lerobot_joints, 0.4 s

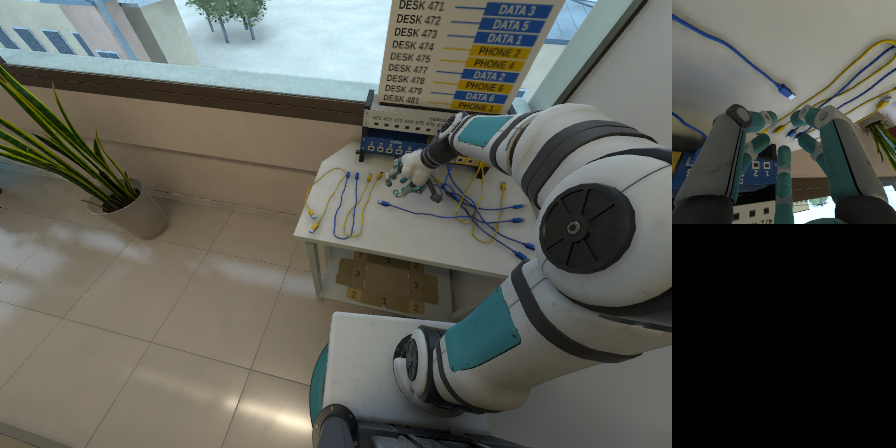R joints 5 1 118 27 48 -86, 552 45 112, 30 32 -90, 36 84 41, 38, tips 0 -27 147, 26 -9 147, 16 22 147, -15 22 147, -25 -8 147. Torso joints 479. Base. Camera 13 194 616, 58 5 -81, 9 -100 0
{"j1.pos": 4.9, "j2.pos": 0.9, "j3.pos": 117.8, "j4.pos": 27.4, "j5.pos": 48.0, "j6.pos": -86.0, "grip.pos": 24, "thumb_x.pos": 0.0, "thumb_y.pos": -27.2, "thumb_z.pos": 147.0, "index_x.pos": 25.5, "index_y.pos": -8.6, "index_z.pos": 146.6, "middle_x.pos": 15.8, "middle_y.pos": 21.6, "middle_z.pos": 146.7, "ring_x.pos": -15.4, "ring_y.pos": 21.6, "ring_z.pos": 146.6, "little_x.pos": -25.2, "little_y.pos": -8.4, "little_z.pos": 146.9, "t1.pos": 479.4, "forward.pos": 0.0, "left.pos": 0.0, "turn_left.pos": 0.0}

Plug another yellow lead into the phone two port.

{"j1.pos": 4.8, "j2.pos": 10.4, "j3.pos": 113.4, "j4.pos": 29.0, "j5.pos": 52.2, "j6.pos": -90.2, "grip.pos": 24, "thumb_x.pos": 0.0, "thumb_y.pos": -26.7, "thumb_z.pos": 147.0, "index_x.pos": 25.0, "index_y.pos": -8.2, "index_z.pos": 146.7, "middle_x.pos": 15.9, "middle_y.pos": 21.5, "middle_z.pos": 146.6, "ring_x.pos": -15.4, "ring_y.pos": 21.4, "ring_z.pos": 146.6, "little_x.pos": -25.1, "little_y.pos": -8.3, "little_z.pos": 146.7, "t1.pos": 479.5, "forward.pos": 0.0, "left.pos": 0.0, "turn_left.pos": 0.0}
